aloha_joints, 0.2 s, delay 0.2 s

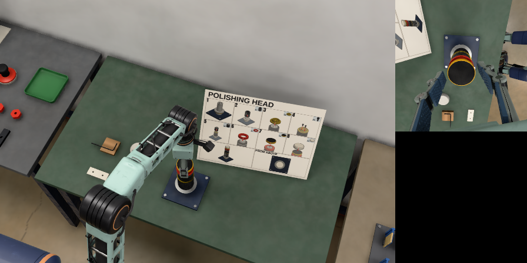R joints 2 14 -15 99 3 68 -117, 465 -120 222, -1 -1 -100, -99 -16 1, 70. Torso joints 305. Base. Camera -153 -289 1614, 47 10 -88, 20 -98 0
[0.037, 0.238, -0.268, 1.726, 0.059, 1.191, -2.047, 0.50, 0.305, 0.000, 0.000, 0.000]

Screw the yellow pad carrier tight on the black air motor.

[0.103, 0.233, -0.194, 1.733, 0.045, 1.182, -2.566, 0.50, 0.305, 0.000, 0.000, 0.000]
